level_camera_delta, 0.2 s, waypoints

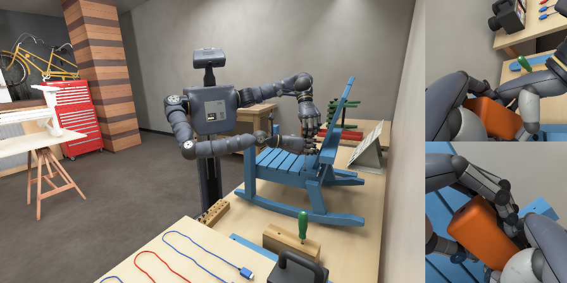R 404 306 875, 84 23 50, 51 1 -86, 12, tips 19 35 119, 25 64 121, 4 62 128, -12 90 121, -27 94 107. L 374 264 860, 2 100 -1, 13 1 99, 36, tips 2 -23 123, 22 -70 125, 7 -78 126, -13 -71 122, -27 -69 109. Base. Camera 664, -2 30 95, 100 7 0

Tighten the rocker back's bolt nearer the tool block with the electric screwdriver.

R498498497498498500488t502536479i498485495m500487494r500500500l499504498 L499500501500499500485t504492499i500504499m500505499r500501500l500500500 B500500500
